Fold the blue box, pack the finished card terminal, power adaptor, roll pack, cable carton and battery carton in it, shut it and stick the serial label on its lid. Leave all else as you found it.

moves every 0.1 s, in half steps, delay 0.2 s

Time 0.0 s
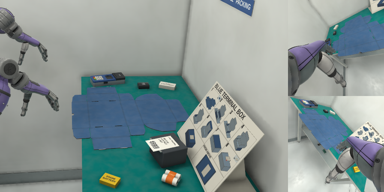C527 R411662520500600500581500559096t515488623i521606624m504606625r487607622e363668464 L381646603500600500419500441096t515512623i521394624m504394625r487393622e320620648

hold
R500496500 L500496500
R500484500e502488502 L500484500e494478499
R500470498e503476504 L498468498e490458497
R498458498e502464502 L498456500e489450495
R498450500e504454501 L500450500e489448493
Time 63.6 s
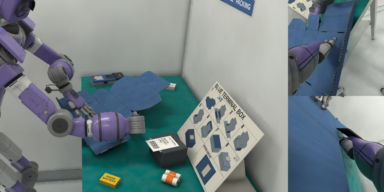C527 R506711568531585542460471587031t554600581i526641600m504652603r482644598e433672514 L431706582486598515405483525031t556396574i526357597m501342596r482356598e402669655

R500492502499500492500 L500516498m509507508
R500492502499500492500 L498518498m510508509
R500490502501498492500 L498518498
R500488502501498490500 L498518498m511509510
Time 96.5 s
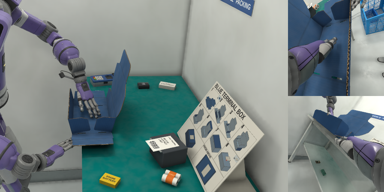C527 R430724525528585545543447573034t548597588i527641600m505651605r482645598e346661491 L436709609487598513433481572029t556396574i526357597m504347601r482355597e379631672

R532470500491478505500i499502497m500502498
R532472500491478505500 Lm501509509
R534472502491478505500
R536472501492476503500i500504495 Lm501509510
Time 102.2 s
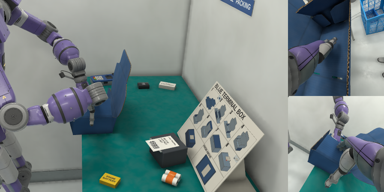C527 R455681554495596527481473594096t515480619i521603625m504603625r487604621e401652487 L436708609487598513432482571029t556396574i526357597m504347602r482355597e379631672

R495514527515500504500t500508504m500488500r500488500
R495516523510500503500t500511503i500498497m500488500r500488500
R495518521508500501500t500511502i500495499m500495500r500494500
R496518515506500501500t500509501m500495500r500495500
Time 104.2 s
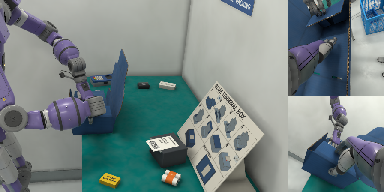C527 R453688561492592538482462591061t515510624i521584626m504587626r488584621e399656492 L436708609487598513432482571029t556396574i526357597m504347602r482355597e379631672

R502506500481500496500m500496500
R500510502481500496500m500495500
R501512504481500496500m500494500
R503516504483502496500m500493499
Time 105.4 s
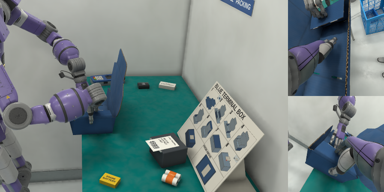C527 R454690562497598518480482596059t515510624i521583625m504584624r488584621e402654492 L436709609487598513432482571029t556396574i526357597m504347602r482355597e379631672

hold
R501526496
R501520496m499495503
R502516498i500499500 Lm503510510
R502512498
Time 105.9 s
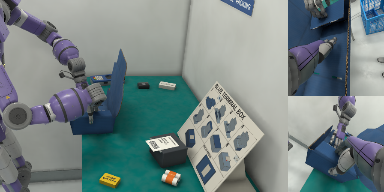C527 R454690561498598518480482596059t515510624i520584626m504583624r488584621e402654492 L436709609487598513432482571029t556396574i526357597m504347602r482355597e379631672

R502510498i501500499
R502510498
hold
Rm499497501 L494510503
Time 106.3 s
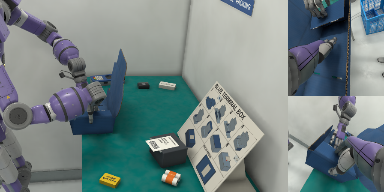C527 R454689562498599516480484597058t515510624i521583625m504582626r488584621e402654492 L436709609487598513432482571029t556396574i526357597m505347602r482355597e379631672

hold
L495504505
R501510496m499498500 L491482511503500506500
R499508496 L490460513503502504500m501510510
L493446511500502502500m500503503
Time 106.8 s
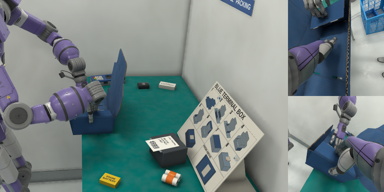C527 R454689562498599515480484597058t515510624i521583625m504582626r488584621e403654492 L435708610486598513433481571028t556396574i526357597m505349604r482355597e379630673

Rm500498500 L493444505498502498500m498493493
L488448502496504497500m498492492
L480454499493504495500m498493492e481472523
L465458497491504495500
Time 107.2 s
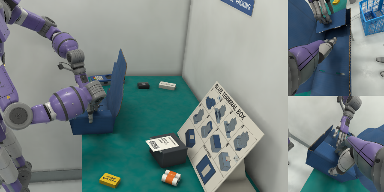C527 R453689562498599515480485597058t515510624i521583625m503583626r488584621e402654492 L433696612488598512433483573027t556396574i526357597m505352608r482355597e376624678

L457464494491504495500m500498498
L452476490491504495500
L452488488493504495500
L445498483
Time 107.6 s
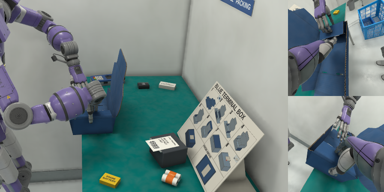C527 R454689562498599515481485597058t515510624i521583625m504583625r488584621e402654492 L426687610493600507435490576029t556396574i526357597m504347602r482355597e368619683

L443502477
Rm501498500 L440504474
L442506473
L448508475
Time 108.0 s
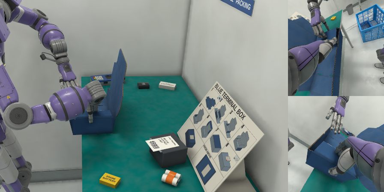C527 R454689561498599515481485597058t515510624i521583625m504583625r488584621e402654492 L412686605495600505436493577029t556396574i526357597m504347602r482355597e361620684

R500508498 L453516478
L459534481
L468548484
L487554492
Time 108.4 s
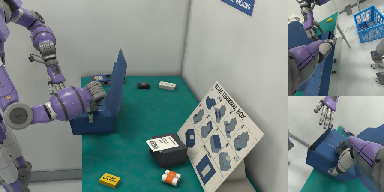C527 R454689562498599515481485597059t515510624i521583625m504584625r488584621e402654492 L401690601495600505436493576029t556396574i526357597m504347602r482355597e357624683

L504550499
L508526501
L508506501
L508498503
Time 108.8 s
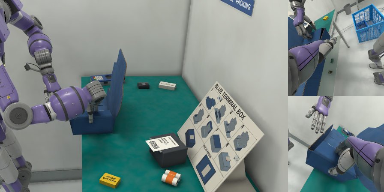C527 R454689562498599515481485597059t515510624i521583625m504583625r488584621e402654492 L400699600495600505436493577029t556396574i526357597m504347602r482355597e357628681

L510496503
L510496503
Rm500498501 L510498503
L512498502
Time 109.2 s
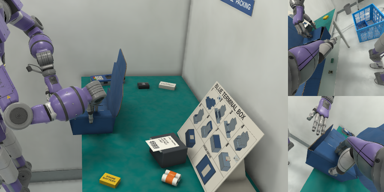C527 R454689562498599514481485597059t515510624i521583625m504583625r488584621e402654492 L402699600494600504436493577029t556396574i526357597m504347602r483355598e358628681

L510498501
hold
Rm500498500
Lr497499498
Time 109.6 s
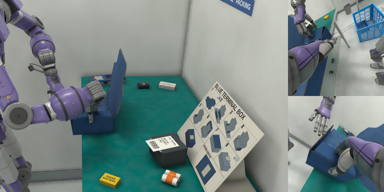C527 R454689561498599515481485597058t515510624i521583625m504583625r488584621e402654492 L404698600495600505436493577029t556396574i526357597m504347602r484356599e359628681

Lr496498498
hold
Rm500499501 Lr496498498
L502498500r496498497
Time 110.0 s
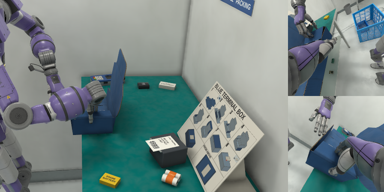C527 R454689561498599515481485597058t515510624i521583625m504583625r488584621e402654492 L404698600495600505436493577029t556396574i526357597m504347602r484356598e359628681

Lr496497495
Lr496498497e490506497
Lr496498497e473522491
Le462532487
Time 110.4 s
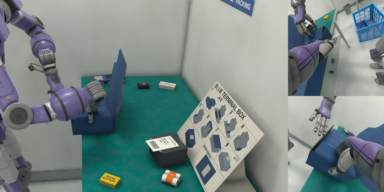C527 R454689561498599515481485597058t515510624i521583625m504583625r488584621e402654492 L404698600494600505437493577029t556396574i526357597m504347602r483356598e358628681

Rm500500501 Le457536483
Le459534479
Rm500501501 Le456536475
Le456538472
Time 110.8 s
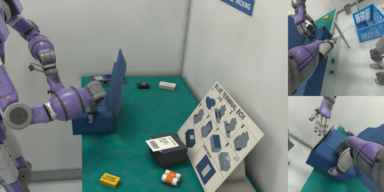C527 R454689561498599514481485597058t515510624i521583625m504582625r488584621e402654492 L404698600494600504436493577029t556396574i526357597m504347602r482355597e350636677

Le455540466
Le454542460
Le454544454
Rm500501500 Lr498499499e454546445
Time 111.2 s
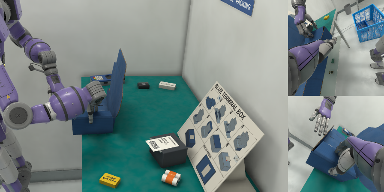C527 R454689561498599514481485597058t515510624i521583625m504583625r488584621e402654492 L404698600494600504436493577029t556396574i526357597m504347602r481355597e340644670

Rm500502500 Lr499499499e455546437
Le456544429
Rm500502501 Le462540424
Le477526449
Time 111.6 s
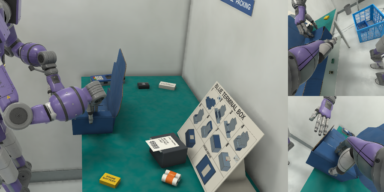C527 R454689561498599514481486597058t515510624i521583625m504583625r488584621e402654492 L404698600495600504436493577029t556396574i526357597m504347602r482355597e330654657

hold
L502500500500500500500
L502500500r499500500
hold
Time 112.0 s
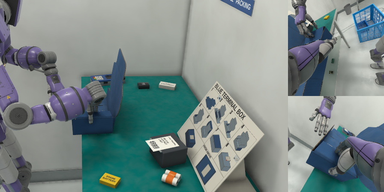C527 R454689561498599514481486597059t515510624i521583625m504584625r488584621e402654492 L404698600495600504436493577029t556396574i526357597m504347602r482355597e327657650

Rm500501501 Lr499500500
L502502502
L503494504498498498500r500499499
L495468509495496493500
L494452517490494487500r499499499
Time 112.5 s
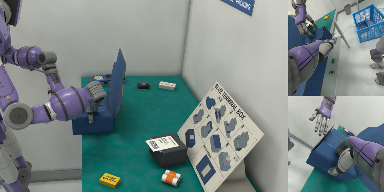C527 R454689561498599514481486597059t515510624i521583625m504584625r488584621e402654492 L404698601495600504436494577029t556396574i526357597m504347602r483355598e327657651

L510460531489494489500
L528476545491494491500r500501501
L544488555493494495500e513488524
R500504500 L550496558496496497500
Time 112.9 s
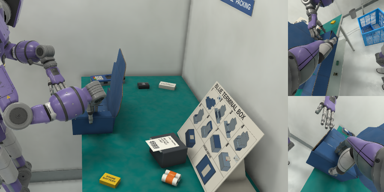C527 R454689561498599514481486597059t515510624i521583625m504584625r488584621e402654492 L407689607504600496433505574029t556396574i526357597m504347602r482354597e323651657

L556500557497498496500
L558502559497498496500
L556498561497498496500
L553494566496498497500e535494518
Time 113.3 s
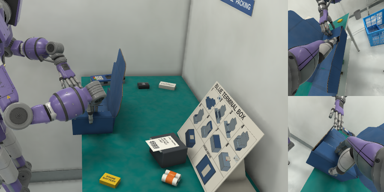C527 R454689561498599514481486597059t515510624i521583625m504584625r488584621e402654492 L419689619506600494431509572029t556396574i526357597m504347602r482355598e330650662

L548494570
L540494575500500498500
Rm501500500 L529490585500504498500
L522488594
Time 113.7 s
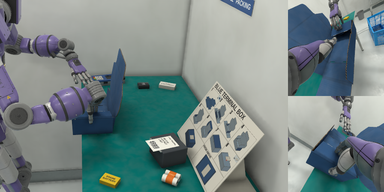C527 R454689561498599514481486597059t515510624i521583625m504584625r488584621e402654492 L429687635508599491431512572029t556396574i526357597m504347602r482355598e338647667

L522490594500504498500
L527492585500506498500
Rm500500501 L534494572500506500500
L544494561500506500500
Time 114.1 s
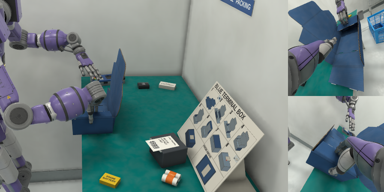C527 R454689561498599514481486597059t515510624i521583625m504584625r488584621e403654492 L436685657509599490435514575029t556396574i526357597m504347602r482355598e344643672

L559492549500508500500
Rm500499500 L572492543500510500500
L578494540502512500500
L581492534502512500500
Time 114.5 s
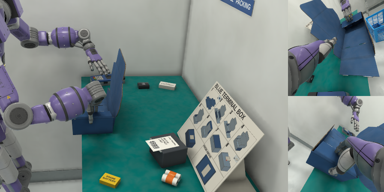C527 R454689561498599514481486597059t515510624i521583625m504584626r488584621e403654492 L447683666509599488439515578029t556396574i526357597m504347602r482355598e361640672

L582490513502512502500
L575490484502512500500
Rm499499500 L552492451502508500500
L524498436
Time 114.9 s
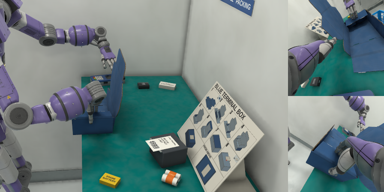C527 R454689561498599514481486597059t515510624i521583625m504584625r488584621e403654492 L464681669508599488448514584029t556396574i526357597m504347602r482355598e385633667

L498500458
L484496484
L477494497
L476494499
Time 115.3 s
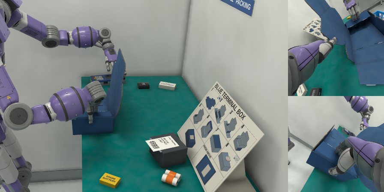C527 R453690561498599514481486597059t515510624i521583625m504584625r488584621e403654492 L465680660507599489449513585029t556396574i526357597m504347602r482355598e384636665

L475494497
L475494497
Rm501500500 L477494497i501500500
L477494497
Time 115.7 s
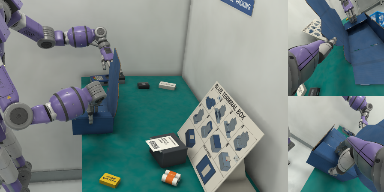C527 R454690561498599514481486597058t515510624i521583625m503583625r488584621e403654492 L460679659507599489448513585029t556396574i526357597m504347602r482355598e377638668

L477494497
L477494497
L475494497
L479494497
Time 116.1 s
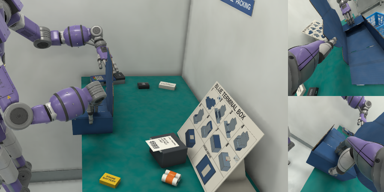C527 R454690561498599514481486597058t515510624i521583625m504583625r488584621e403654492 L456678659507599489448513585029t556396574i527357597m504347602r482355598e372639669

L488496498i500499499
hold
Rm499500501
hold
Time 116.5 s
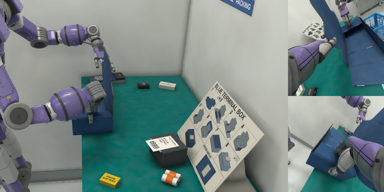C527 R454690561498599514481486597058t515510624i521583625m505583625r488584621e403654492 L453677658507599488448514585030t556396574i527356596m504347602r482355598e369639671

R500502500t500504500i500496500m499496500r500496500
R500508500498498500500t500505500i500495500m500494499r500495500
R500514500498496500500t500505500i500495500r500495500
R500516502498496500500t500504500i500495500m500495500r500495500 Li500501501
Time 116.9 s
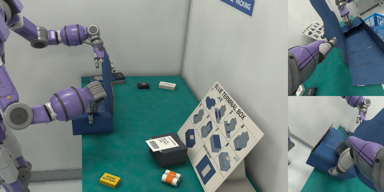C527 R454690561498599513480487597053t515513624i521580625m504581625r488581622e403654492 L453677658507599488448514585030t556396574i527356596m504347602r482355598e369639671

R500516502496496499500t500504500i500495500m500495500r500495500
R500514502496496499500t500504500m500501500
R500512500496496501500i500499500m501500500r500495500
R500514500496498501500t500505500i500498500m501500500r500497500
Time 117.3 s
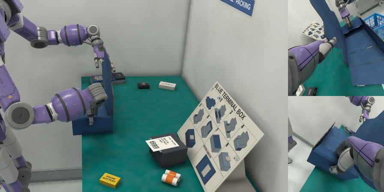C527 R454694562498599511477489597043t515518624i521575625m504577625r488575622e403654493 L453677658507599488448514585029t556396574i526357597m504347602r482355598e369639671

R500514500496500499500t500506499i500496500m500496500r500497500
R500514500496500499500t500506499r500497500
R500514500496500499500t500505499i500495500m500496500r500496500
R500514502494500499500m500497500r500496500
